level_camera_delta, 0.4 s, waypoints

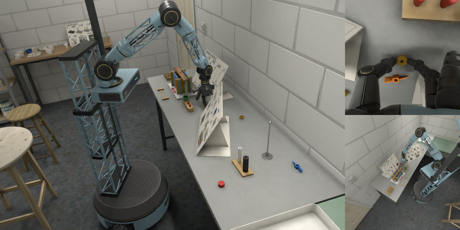R 136 1011 1740, 0 100 0, -26 0 97, 24, tips 0 -27 176, 30 115 165, 0 21 178, -30 121 160. Base. Camera 1034, -6 52 85, 99 11 0

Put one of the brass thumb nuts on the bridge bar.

R494424513501493500485t500511496i500494504m500483494r500488509
